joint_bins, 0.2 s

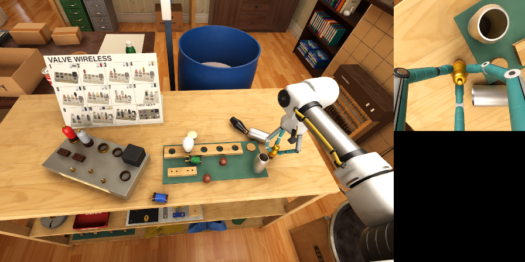R joints 80 96 -80 80 91 -88 -21, 348 -786 63, 0 0 -100, 100 10 0, 24, tips 0 -18 198, 16 10 199, -16 10 199. Torso joints 336. Base. Camera 185 -302 674, 50 -33 -80, -50 -87 4

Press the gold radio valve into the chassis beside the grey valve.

130 128 132 129 127 122 129 14 128 127 128 128 128 128 128 128 128 128 128 128 128
